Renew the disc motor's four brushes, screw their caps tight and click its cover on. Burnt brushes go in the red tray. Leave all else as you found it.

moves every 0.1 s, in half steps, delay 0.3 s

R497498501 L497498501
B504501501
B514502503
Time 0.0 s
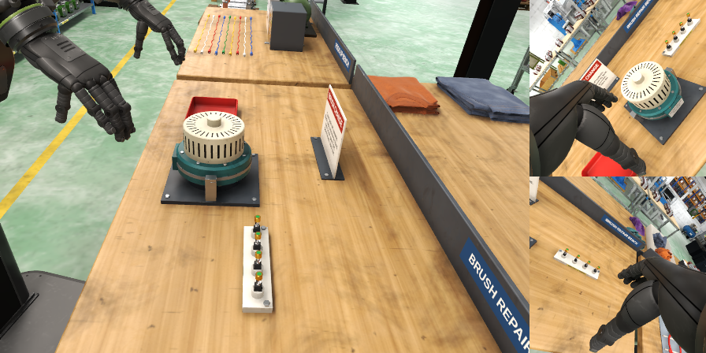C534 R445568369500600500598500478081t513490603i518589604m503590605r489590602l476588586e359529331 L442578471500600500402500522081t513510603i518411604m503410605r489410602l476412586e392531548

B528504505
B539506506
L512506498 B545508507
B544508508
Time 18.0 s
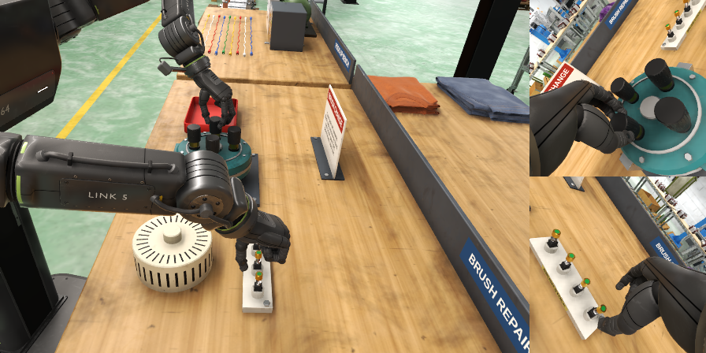C534 R505620360500600500591500542030t513510605i512569605m505537562r491533556l482533550e413562337 L476610460499600500403499524022t515478604i521445605m505444605r491464547l482465543e435543537

L500498500504352500500e485416307
L500496500503366499500t503475491i498513496m500512496e483448339
L498496499503408499500t501494498i500503499m500503499
L498496499501452498500t500501500i500499500m500499500
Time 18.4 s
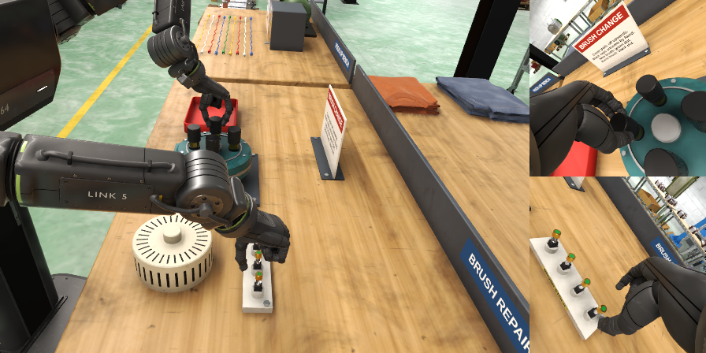C534 R505620360500600500591500542030t513510605i512569605m505537562r491533556l482533550e413562337 L476611460499600499416498445022t514478604i520445605m505444605r491464547l482465543e440528511

Lt501501500i500499500
L497498501500508500500t502502500i500499500m500499499
L496498500500554500500t501502500i500498500m500499500
L496500500500598500500t500507500i500494500m500494500r500500501l500500501
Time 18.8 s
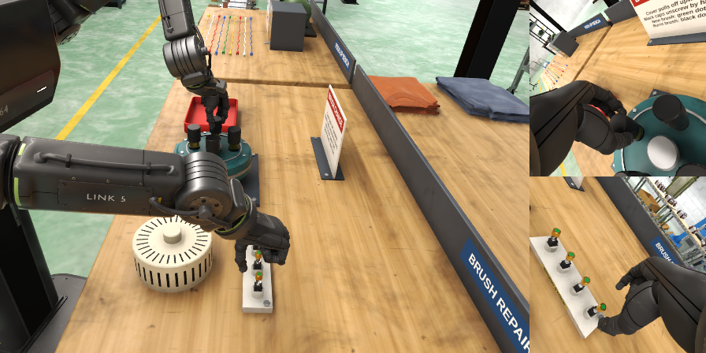C534 R505620360500600500591500542030t513510605i512569605m505537562r491533556l482533550e413562337 L477610460500600500461500408025t513479604i521443605m504441606r491464547l482465543e438521491

L495500502501630503500t499505500i499495500m501493500r500500503l501502502e490494598
L494500504501642503500t499502500m501496500r500502505l500502504e499530643
L495500502499644502500m501501500r500503504l500501503e507574681
L495500502498644499500t499499500r500501504e500614697
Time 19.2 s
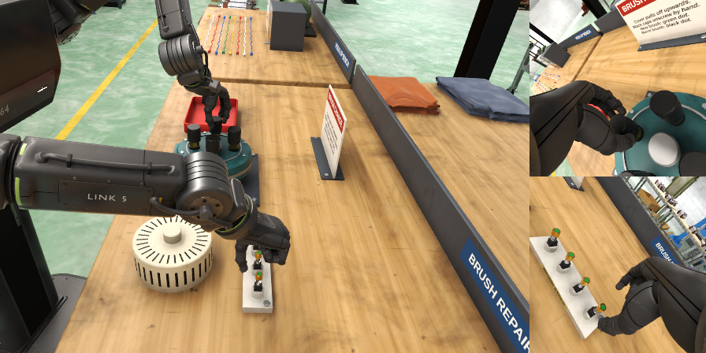C534 R505620360500600500591500542030t513510605i512569605m505537562r491533556l482533550e413562337 L477610460500600500442500419031t514483604i521440605m504439605r491464547l482465543e437519494

L498498504496644498500m500502500r500500504l500499503e486636689
L500498506497644497500e470634661
L500498506499642497500l500500501e464612622
L500500506499640497500l500500501
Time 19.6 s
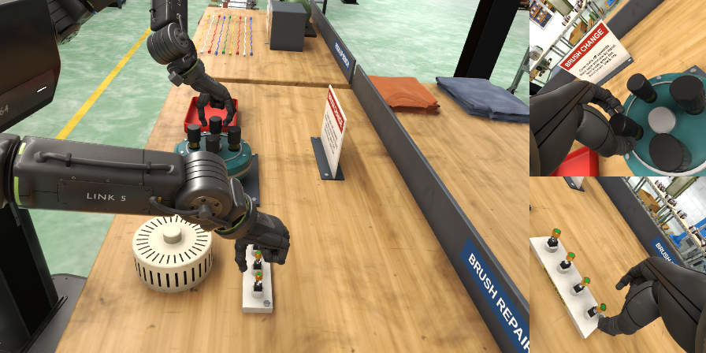C534 R505620360500600500591500542030t513510605i512569605m505537562r491533556l482533550e413562337 L476610460498600500403498477036t513485604i520437605m505436605r492466552l482467546e437527520

L502498505498634499500e487566542
L504496502496630498500
L502496501496632500500l501501501
L500498500495638502500t500499500i500502500m500502500
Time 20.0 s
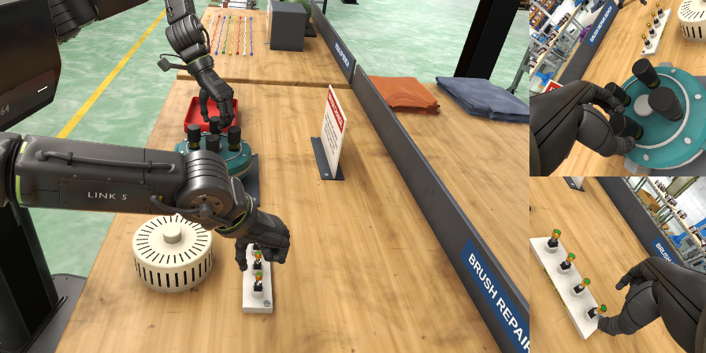C534 R505620360500600500591500542030t513510605i512569605m505537562r491533556l482533550e413562337 L476610460498600502417498556035t513485604i520437605m505437605r492466555l481466549e432546542

L499498497495642502500t500495500i500505500m500505500
L497496497495642502500i500505500m500505500
L497496497495608502500t500496500i500504500m500504500e550522432
Lt500499500i500502500m500501500
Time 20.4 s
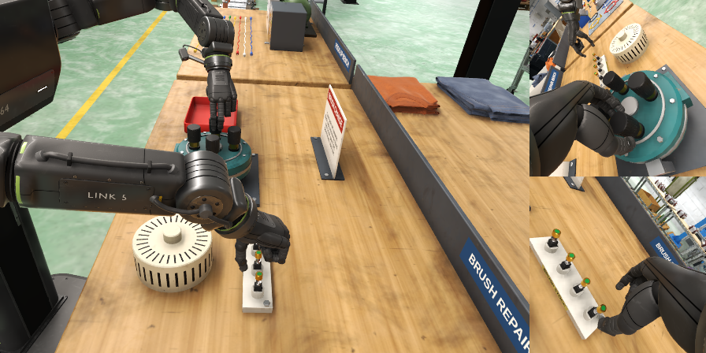C534 R505620360500600500591500542030t513510605i512569605m505537562r491533556l482533550e413562337 L476610461500600503478497597035t513485604i520437605m505437605r492466555l482467550e434555543

L496498500498488499500t501486497i499507498m500506498r500500499l500500499
L497498501501424498500t502472490i498514496m499512495r500500497l500500498
L497498503501380498500t504464484i498517494m499516493e449472565
L497498501501362498500t504467485m499515493l501500498
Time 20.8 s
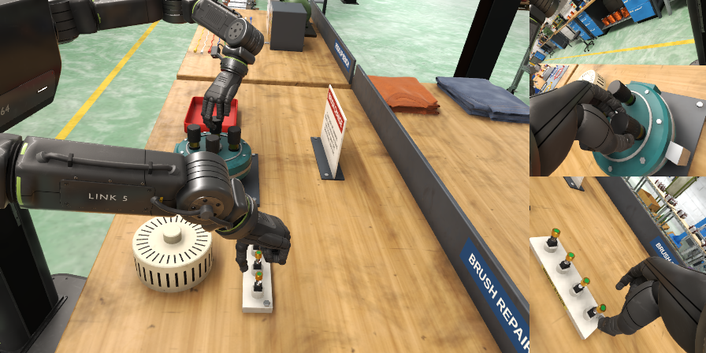C534 R505620360500600500591500542030t513510605i512569605m505537562r491533556l482533550e413562337 L477610460499600500551500586027t513481604i520442606m505442605r492466556l482467550e441560534

L497498501498360499500t505469487i498518494m500516493r500500498l501499498
L496498498496364498500t504474490i497515495m500514495r500500498
L496498498496364498500t503481494i498511497m500510497r500500498l500500498e486470507
L496498498496362498500t503486496i498508498m500507498r500500498l500500498
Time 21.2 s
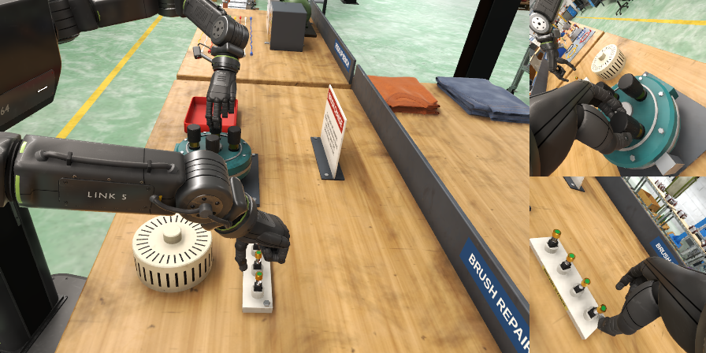C534 R505620360500600500591500542030t513510605i512569605m505537562r491533556l482533550e412562337 L477610461500600502510498599022t512478604i520443605m504443605r492466553l482467548e435556542

L497498497497356497500t503490498i499507499m500505499r500500498
L499496497500354496500t503493499i499505499m501504499r500500498l500500498e548474431
L499496497500354496500t503495499i499505499m500504499r500499498l500499499e556444398
L497498497502354496500t504496499i499504499m500503499r500499499e551408363
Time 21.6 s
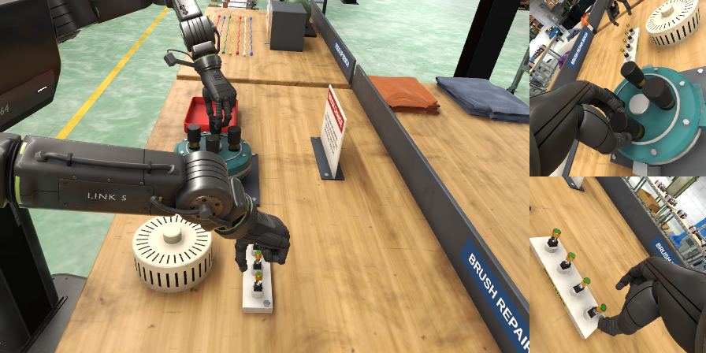C534 R505620360500600500591500542030t513510605i512569605m505537562r491533556l482533550e413562337 L476610461498600501429498571023t511478604i521443605m505443605r492466551l482466545e431550545

L497498497502354496500i499503499r500499501l500500501e536386335
L498498499503354497500t504491498i499505499m500505499e517382319
L497496501505354498500t503485496i499508498m500509497e498396313
L497496503505352498500t503477493i498512497m500513496e487420319
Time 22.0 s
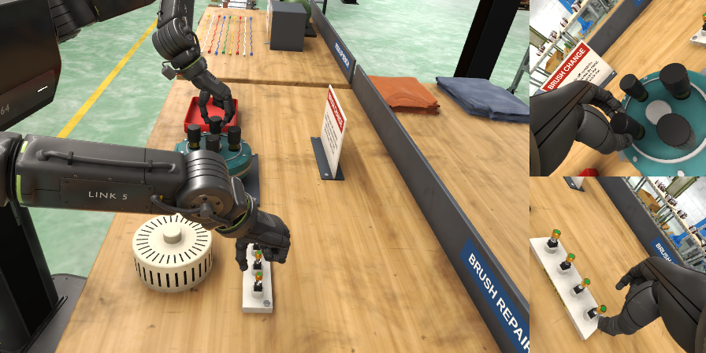C534 R505620360500600500591500542030t513510605i512569605m505537562r491533556l482533550e413562337 L476610460498600499400498496025t511480604i520443605m505442605r492465548l482466544e439543531

L497494501503380497500t501489497i499506498m500506498e486454362
L498494499502426496500t499501500i500499500m500499500
L497496501501496498500t499502500i500499500m500498500e491486475
L498496504500564500500t500503500i500499500m500498500e480474516
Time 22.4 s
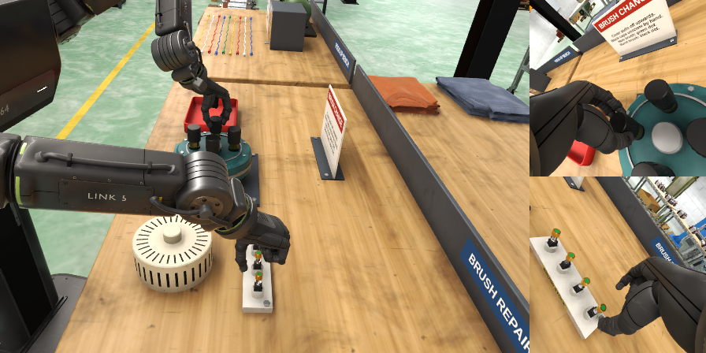C534 R505620360500600500591500542030t513510605i512569605m505537562r491533556l482533550e413562337 L476610460499600499436499423023t514478604i520443605m505442605r492465550l482466545e440525503

L498498504500612500500t500503500i500498500m500498500
L497498503500636500500t500504500i500497500m500497500e489504608
L496500500500644500500e505552660
L496500500500646500500i500498500r500500501l500500501e507598691
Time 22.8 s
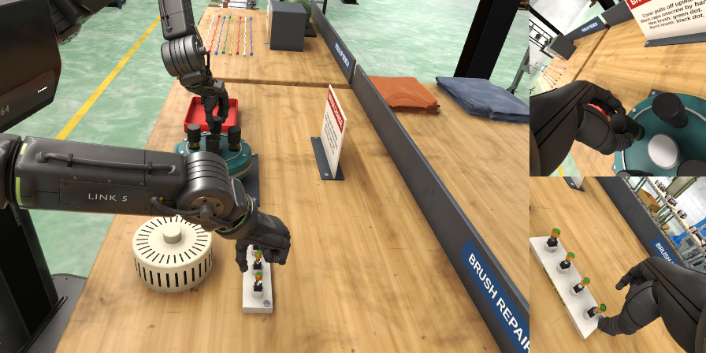C534 R505620360500600500591500542030t513510605i512569605m505537562r491533556l482533550e412562337 L477610460500600500451500413028t513480604i520441605m505440605r492465550l482466545e438521494

L499500502498646499500t499501500r500500502l501501502e494630695
L500498504499644497500r500500503l501502503e478640677
L500496506499642497500i499499500e465620641
L499498508499640497500e463588599
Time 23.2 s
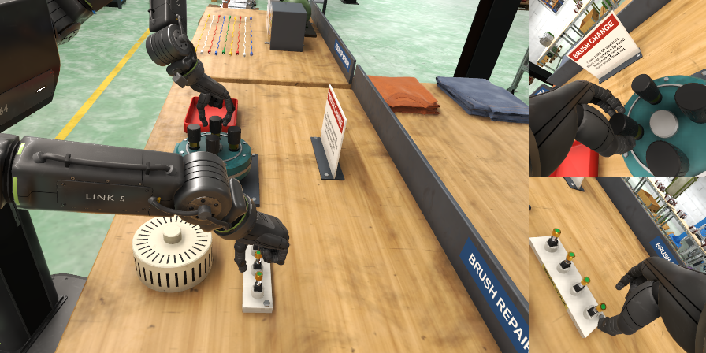C534 R505620360500600500591500542030t513510605i512569605m505537562r491533556l482533550e413562337 L476610460499600500403499474034t513484604i520438605m505437606r492465550l482466545e437525516

L500498506498638499500r500500502l500500501e472558562
L503498503496632498500e491558533
L504496500494630500500
L504498500494634500500r500501501l500500501
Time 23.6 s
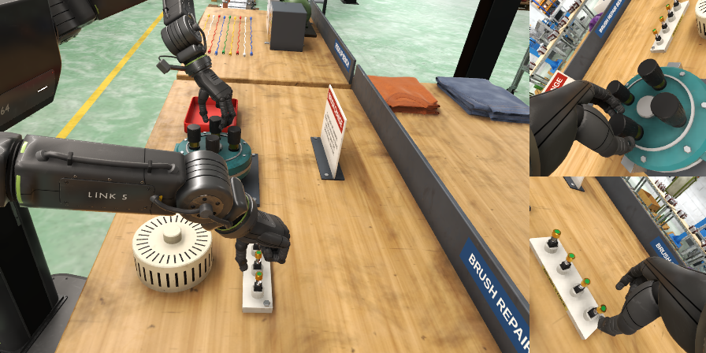C534 R505620360500600500591500542030t513510605i512569605m505537562r491533556l482533550e413562337 L476610460498600501411498545035t513484604i520437605m505437606r492465553l483468548e433544541

L501496498496640500500t500497500i500504500m500504500r500501501l500499501
L498496499496646500500t500496500i500505500m500506500
L495496496496634500500t500496500i500505500e560530423
L495498496495592502500t500496500i501500500m500503500
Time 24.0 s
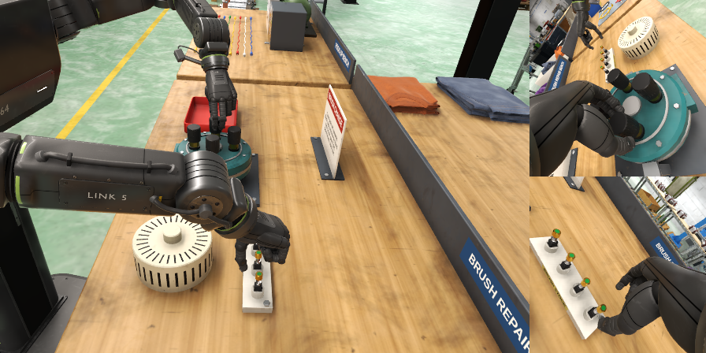C534 R505620360500600500591500542030t513510605i512569605m505537562r491533556l482533550e413562337 L476610461499600502466498594035t512484604i520437605m505437606r492465554l482468549e433554544

L496498498497548501500t500496500i500503500m500503499
Lt501483496i499509498m500508497r500500498l500500499
Lt503470488i498515495m499514493l500500498
Lt504467485i498517494m499516492r500500497
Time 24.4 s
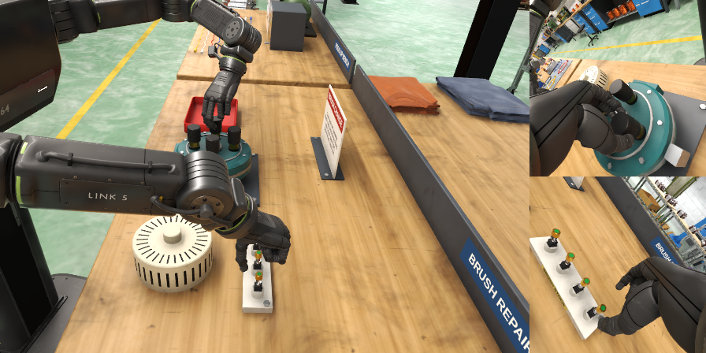C534 R505620360500600500591500542030t513510605i512569605m505537562r491533556l482533550e413562337 L477610460500600500548500588027t513481604i520441605m505442606r492466555l482467550e441559535

L496498498500498500500t503469487m500516493l501500498
L496498498500466500500t503472489i498515495m500515494r500500498l501499498
L497498501501420498500t502476492i498512497m500512496r500500498
L497498501501382498500t502481494i499509498m500509497r500500498l500500498e452476562
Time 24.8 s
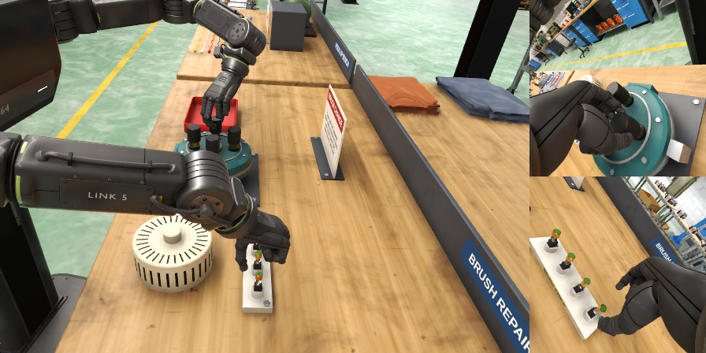C534 R505620360500600500591500542030t513510605i512569605m505537562r491533556l482533550e413562337 L476610460500600500554500584023t513478604i520443605m505444605r492466553l482467548e442560533

L497498501501362498500t501486496i499507498m500507498r500500498l500500498
L497498501498360499500t501490498i499505499m500505499r500500498
L496498500498362499500t501493499i499504499m500504499r499500498l500500498
L496498500496364498500t501495499i499503499m500503499r499499499l500499499
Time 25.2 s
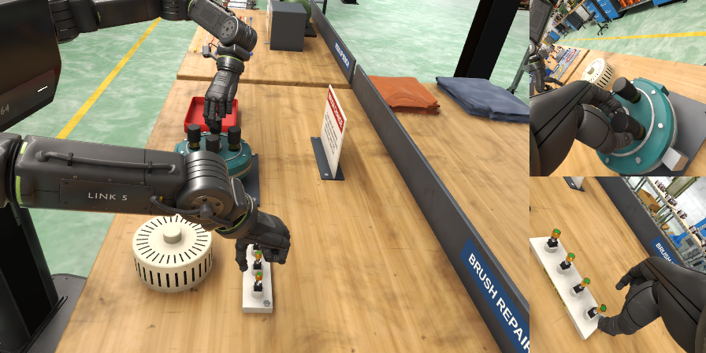C534 R505620360500600500591500542030t513510605i512569605m505537562r491533556l482533550e413562337 L476610460500600501522499598023t512479604i520443605m505444605r492466551l483466546e438558539

L496498498496362498500t502496499l500499500
L498498499497358497500t502494499m500505499r500499501
L498498499498354495500t503489498i499507499m500508498l500500501
L499498497500354496500t503480494i499511497m500513495e555450399
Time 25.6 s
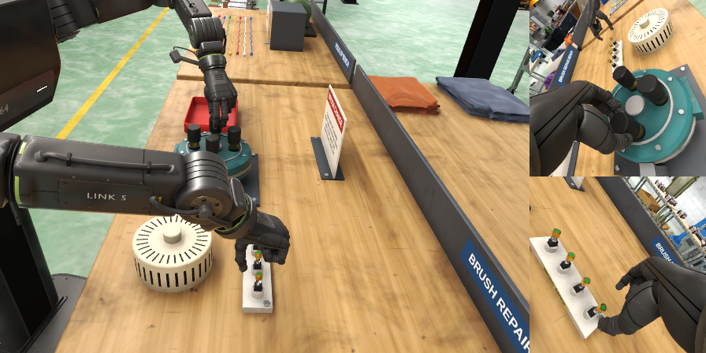C534 R505620360500600500591500542030t513510605i512569605m505537562r491533556l482533550e413562337 L476610461499600502446498584025t512479604i520442605m505443605r492466548l482466544e431551545

L499498497500354496500t504475491i498514496m499515494r500499499l500500499e551414367
L498498499502354496500t504477492i498512496e537386338
L497496501503352497500t504479493i499510497m500513495r500499498e517382319
L497496501505352498500t504481494m501512496e499394311
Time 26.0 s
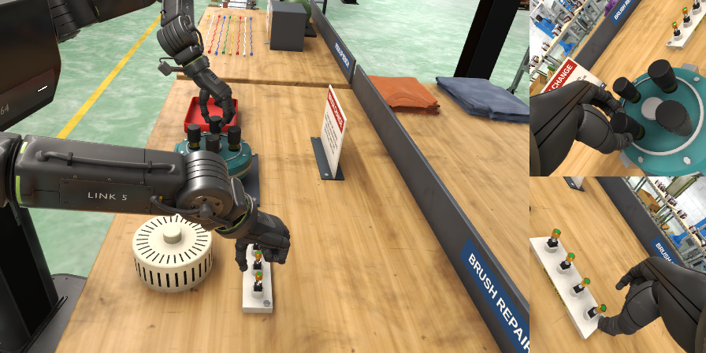C534 R505620360500600500591500542030t513510605i512569605m505537562r491533556l482533550e413562337 L476610460498600500402498518024t512479604i520443605m505442605r492465549l482466545e437547537

L499496502504352500500t503484495i499509498m501510497e486418316
L498496499503378499500t501491498i499505499m499505499e487452356
L498496499503422499500t499500500i499500500m499500500r500500501
L497496501501486498500i499499500m499499500
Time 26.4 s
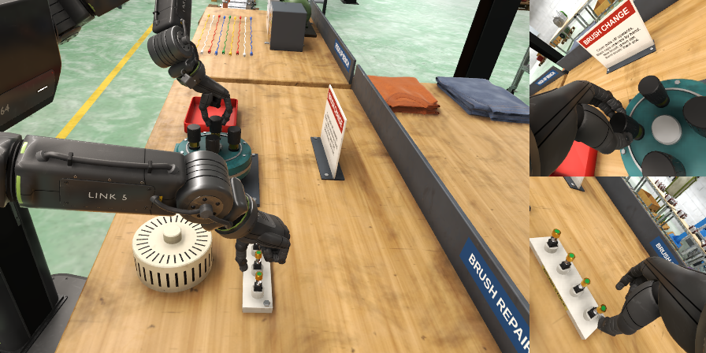C534 R505620360500600500591500542030t513510605i512569605m505537562r491533556l482533550e413562337 L476610460499600499420498440023t513478604i521443605m505443605r492464547l482465543e441528510

L499498502501552498500t500501500i499499500
L498498504500600500500t501502500i500498500m500499500e483480551
L497498503500626500500t500503500i500498500m500498500e482488584
L495500502500636500500t500505500i500497500m500496500r500500501l500500502e494524630
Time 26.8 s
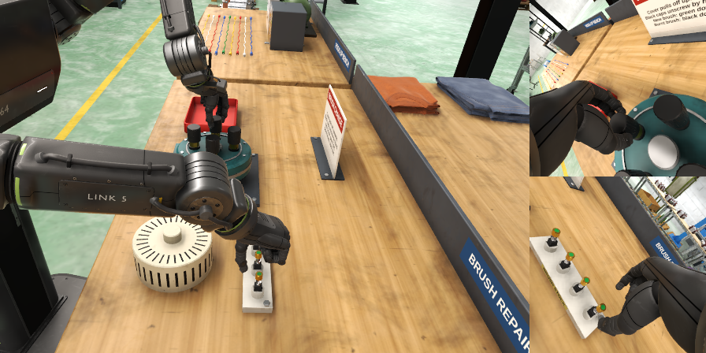C534 R505620360500600500591500542030t513510605i512569605m505537562r491533556l482533550e413562337 L476610460500600500461500408026t512479604i520442605m505441606r492464548l482465543e439522493

L496500500500638500500t500503500r500503503l500501503e503574668
L497500501500638500500i500498500m501498499r500502504l500501502e502614687
L500498504498636499500r500500502l501502503e487636681
L500498506499636497500r500500502l501501503e472624651
